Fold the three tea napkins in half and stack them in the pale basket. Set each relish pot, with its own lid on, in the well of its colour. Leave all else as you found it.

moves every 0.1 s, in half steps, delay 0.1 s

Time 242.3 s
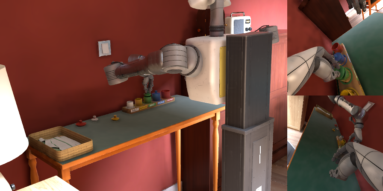C514 R573614761500600500402500480028t515528634i525573635m507573635r489543571e680544747 L500624768493600505441500419005t516462634i526442635m506439635r488453560e462575663

Lt499481493
Lt499481493
Lt499481493
L496496494t499481493
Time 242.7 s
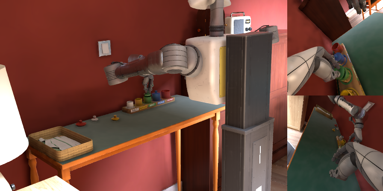C514 R573614761500600500402500480028t515528634i525573635m507573635r489543571e680544747 L501624769493600505441500419005t516462634i526442635m506439636r488453560e462576663

Lt499481493i498506498m499514493
Lt499481493
Lt499481493
Lt499481493m501513493
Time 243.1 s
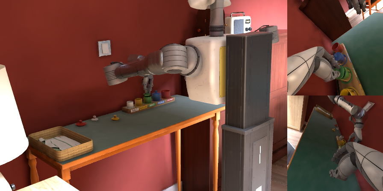C514 R573614761500600500402500480028t515528634i525573635m507573635r489543571e680544747 L500624768493600505441500419005t516462634i525442635m505440635r488453560e462576662

Lt499481493
L501500498t498481493
L501502498t498481493
L502504496t498481493
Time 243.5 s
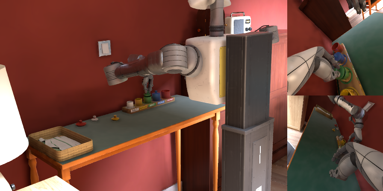C514 R573614761500600500402500480028t515528634i525573635m507573635r489543571e680544747 L500625768493600505441500419006t516462634i526442635m507439636r488453560e462576662

L500504496t498481493
L500504496t498481493
L499504497t498481493
L501504498t498481493
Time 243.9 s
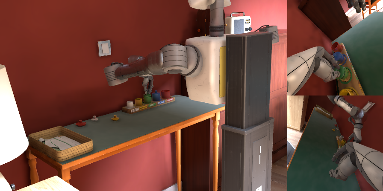C514 R573614761500600500402500480028t515528634i525573635m507573635r489543571e680544747 L500626768493600505441500419006t516462634i526442635m507439636r488453560e462576662

L502504496t498481493
L500504496t498481493i499505498
L499504497t498481493
L499504497t498481493
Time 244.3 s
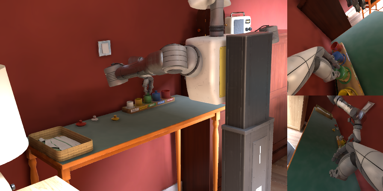C514 R573614761500600500402500480028t515528634i525573635m507573635r489543571e680544747 L500627768493600505441500419006t516462634i526442635m507439636r488453560e462577662

L500504496t498481493m498514492
L500504496t498481493
L499504497t498481493
L499504497t498481493
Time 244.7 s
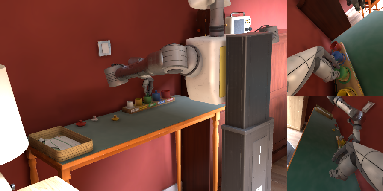C514 R573613761500600500402500480028t515528634i525573635m507573635r489543571e680544747 L500628768493600505441500419005t516462634i526442635m505440635r488453560e462578662

Lt498481493
L499498497t498481493m501513494
Lt498481493
Lt497481493
Lt497481493
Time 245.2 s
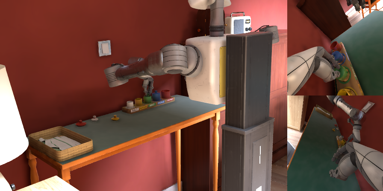C514 R573614761500600500402500480028t515528634i525573635m507573635r489543571e680544747 L500628768493600505441500419005t516462634i526442635m506440635r488453560e462578662

Lt497481493
Lt497481493
Lt498490497i499503499m500508496
Lt500499500i500501500m500501500
Lt500501500i500499500m500499500
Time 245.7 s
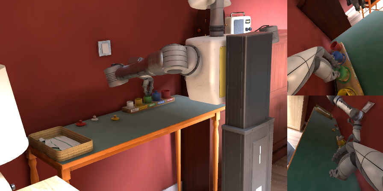C514 R573614761500600500402500480028t515528634i525573635m507573635r489543571e680544747 L500628768493600505441500419006t516463634i526442635m506439635r488453560e462578662

hold
Li500498500m500499500
Lt500501500m500499500
Lt499504500i500495500m500496500
Lt499508499i500488499m500491499r500502505
Lt499509499i499485499m500489499r501503507
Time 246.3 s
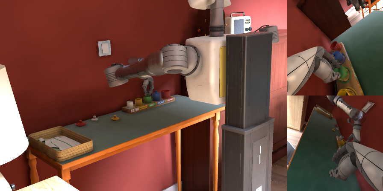C514 R573614761500600500402500480028t515528634i525573635m507573635r489543571e680544747 L500628768493600505441500419014t516467635i526438635m506435636r488453560e462578662

Lt499505500i499491500m501493500r501503507
Lt500501501i500497501r500501506
hold
Lt500499500r500500503
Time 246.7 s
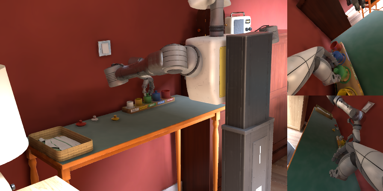C514 R573614761500600500402500480028t515528634i525573635m507573635r489543571e680544747 L500628768493600505441500419030t515473634i526426635m507426635r489456569e462578662

hold
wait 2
L499480497
L498464495
L485458477
